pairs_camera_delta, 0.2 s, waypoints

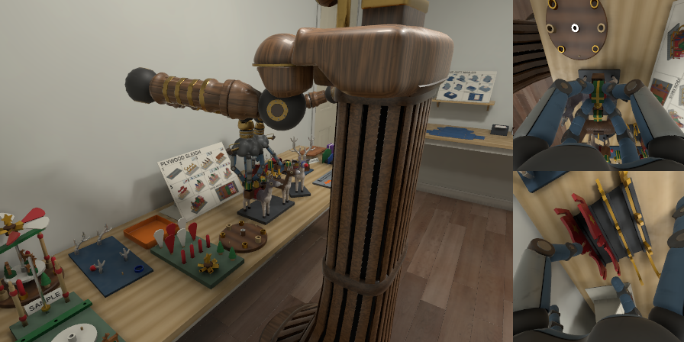R -5 -51 1813, -10 90 42, -21 40 -89, 86, tips 0 -53 179, 146 0 157, 0 52 179, -146 0 157. L -36 28 1328, 3 94 34, -99 7 -10, 29, tips 0 23 179, 25 -1 179, 0 -26 179, -24 0 179. Base. Camera 711, -2 -93 -35

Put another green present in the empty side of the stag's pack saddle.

R: position x=+0 y=+0 z=+0 rotation rx=+0.1 ry=+0.0 rz=-0.1 grip=+1 index index_x=+0 index_y=+0 index_z=+0 middle middle_x=+0 middle_y=+0 middle_z=+0 ring ring_x=+0 ring_y=+0 ring_z=+0 | L: position x=+2 y=+2 z=+1 rotation rx=-0.9 ry=+0.3 rz=-0.7 grip=-15 thumb thumb_x=+0 thumb_y=-6 thumb_z=-3 index index_x=-7 index_y=+0 index_z=-4 middle middle_x=+0 middle_y=+8 middle_z=-4 ring ring_x=+8 ring_y=-1 ring_z=-4 | base forward=+0 left=+0 turn_left=+0.0
